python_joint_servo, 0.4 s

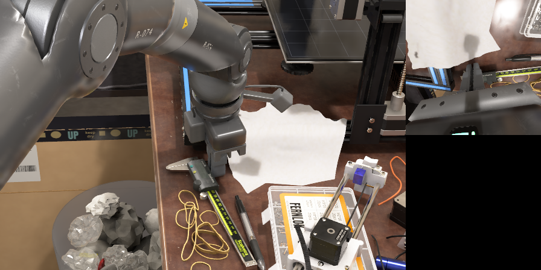R joints -57 61 4 63 -1 46 46, 450 671 15, 6 18 -98, 22 -96 -17, 4. Camera 318 -138 636, 11 82 -57, 99 -11 4
arm.servo_j([-0.988, 1.056, 0.063, 1.102, -0.014, 0.797, 0.809])
arm.gripper.move(0.004)

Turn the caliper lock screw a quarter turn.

arm.servo_j([-1.104, 1.213, -0.058, 0.772, -0.116, 1.188, 0.895])
arm.gripper.move(0.000)
